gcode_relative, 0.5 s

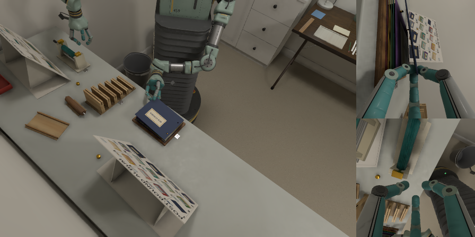R 263 -530 156, 0 0 -100, -69 73 1, 31, tips 0 -24 147, 20 12 146, -20 12 147. L 546 -131 67, 100 -4 -3, 4 40 92, 0, tips 0 10 146, 8 -2 146, -2 -6 143. Base. Camera 1270 -103 968, -56 9 -82, -2 99 12

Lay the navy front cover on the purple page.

T1 G91 G1 X0.0 Y0.0 Z0.0 A0.0 B0.0 C0.0 S31.5
T2 G91 G1 X-0.6 Y-0.6 Z2.9 A-6.6 B-1.5 C1.6 S0.0
T2 M100 (thumb) 0.0 -0.2 -0.9
T2 M100 (index) -0.2 -1.3 0.0
